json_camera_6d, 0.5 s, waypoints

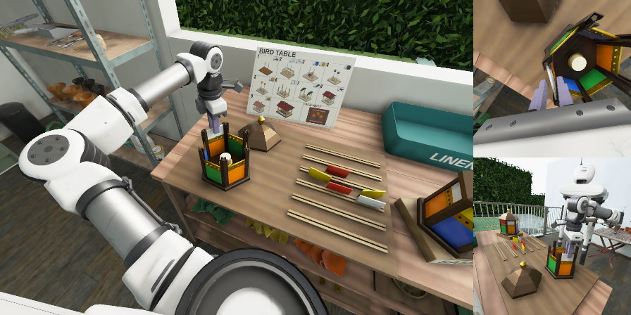R -76 -102 636, 0 66 75, 50 65 -57, 20. Base. Camera 576, 0 -66 -75
{"arm": {"position": [-0.076, -0.102, 0.636], "rotation": [0.863, -0.380, 0.333, 0.505, 0.651, -0.567], "gripper": 0.020}, "base": [0.000, 0.000, 0.000]}

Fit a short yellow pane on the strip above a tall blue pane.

{"arm": {"position": [-0.009, -0.116, 0.591], "rotation": [0.948, -0.242, 0.207, 0.319, 0.714, -0.623], "gripper": 0.020}, "base": [0.000, 0.000, 0.000]}
